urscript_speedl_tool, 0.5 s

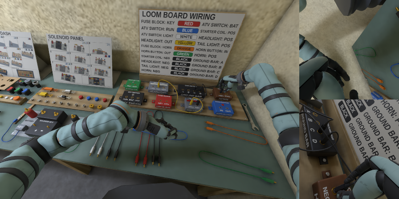R 421 471 503, 5 100 3, -42 0 91, 8, tips 13 25 104, 13 53 105, 6 37 63. L 79 396 226, 63 52 58, -68 0 73, 12, tips 14 -22 90, 14 -57 91, 5 -37 63. Base. Head -3 43. Camera 544, 0 74 67, 100 0 0

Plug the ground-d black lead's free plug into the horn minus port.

speedl(in_tool([0.000, 0.001, 0.002, -0.01, 0.01, -0.20]), a=5) # right
rq_move(255) # right
set_thumb([-0.001, 0.017, 0.000]) # right
set_index([0.002, -0.007, 0.000]) # right
set_middle([0.000, 0.000, 0.000]) # right
speedl(in_tool([0.000, 0.000, 0.000, 0.00, 0.00, 0.00]), a=5) # left
rq_move(216) # left
set_thumb([0.000, 0.000, 0.000]) # left
set_index([0.000, 0.000, 0.000]) # left
set_middle([0.000, 0.000, 0.000]) # left
set_base([0.000, 0.000, 0.000])
set_head([0.00, 0.00])
